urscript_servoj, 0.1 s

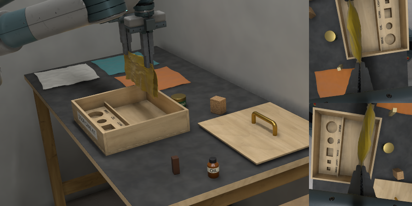R joints 114 49 -109 107 -76 84 -35, 577 -290 217, 0 1 -100, 100 -1 0, 3. L joints 109 1 -103 84 111 -81 -12, 578 -104 218, -1 0 -100, -100 1 1, 3. Torso joints 724. Base. Camera -74 -1775 741, 38 85 -38, 90 -44 -9
servoj([1.9863, 0.8635, -1.9091, 1.8688, -1.3181, 1.4718, -0.6164]) # right
rq_move(250) # right
servoj([1.9081, 0.0252, -1.7972, 1.4645, 1.9349, -1.4057, -0.2109]) # left
rq_move(250) # left
set_torso([0.724])
set_base([0.000, 0.000, 0.0000])

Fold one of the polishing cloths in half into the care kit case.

servoj([1.9856, 0.9155, -1.9200, 1.8177, -1.3343, 1.4933, -0.7138]) # right
rq_move(255) # right
servoj([1.8937, -0.0706, -1.7965, 1.3314, 1.9406, -1.4153, -0.2442]) # left
rq_move(255) # left
set_base([0.000, 0.000, 0.0004])
